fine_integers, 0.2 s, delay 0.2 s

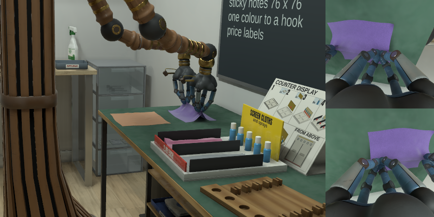R 697 66 64, 0 18 -98, 71 69 13, 0, tips 0 -11 180, 11 -3 182, -1 7 182, -12 0 180. L 697 248 62, 0 -18 -98, -71 69 -13, 0, tips 0 8 179, 11 0 181, -1 -11 182, -12 -3 179. Base. Camera -241 -1868 548, 35 91 -23, 94 -35 4
69732,6606,6363,-11762,-28308,-2513,0,0,-1123,17997,1104,-296,18152,-147,708,18230,-1247,8,18045,69670,24800,6243,11742,-28262,2611,0,0,815,17884,1108,23,18145,-119,-1073,18161,-1236,-325,17912,0,0,0

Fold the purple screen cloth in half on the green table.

69691,6397,6843,-11759,-28316,-2471,0,0,1241,16509,-2465,21,15519,-22,-3063,15790,2122,40,15764,69742,25018,6864,11758,-28308,2516,0,0,-1248,16563,-2305,-27,15648,-35,2453,15650,1859,-23,15813,2,13,4
